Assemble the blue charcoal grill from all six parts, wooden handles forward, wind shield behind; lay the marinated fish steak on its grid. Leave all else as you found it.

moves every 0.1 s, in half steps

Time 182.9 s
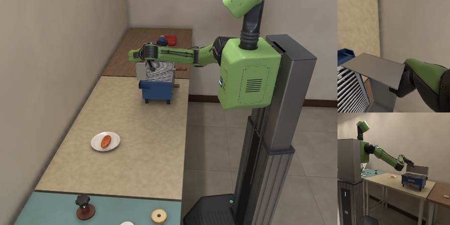C535 R457672631510547588401509507000t516540623i517553623m507545562r490543556e541664616

R501504502
R503508501
R504514500501498502500
R506516499
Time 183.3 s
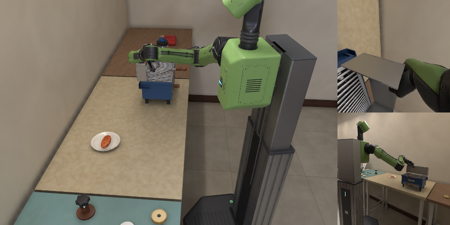C535 R457674632509547588401508506000t516540623i517553623m507545562r490543556e542664616

R513514498
R519506498
R521502497504502498500
R518500496502504499500
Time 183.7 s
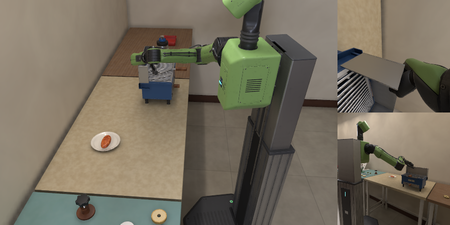C535 R460677631509547588401508506000t516540623i517553623m507545562r490543556e545662618

R510498498
hold
hold
hold
R504496500
